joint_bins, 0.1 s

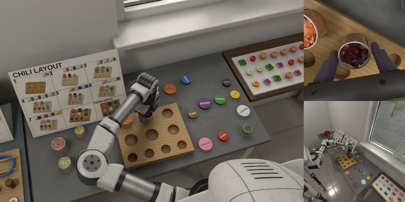R joints -58 98 89 110 82 88 91, 711 23 67, 0 0 -100, 61 -79 0, 62. Torso joints 567. Base. Camera 109 241 1165, 50 -20 -84, -33 -94 3

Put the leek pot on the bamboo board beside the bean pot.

128 131 124 127 124 131 129 143 128 128 128 128
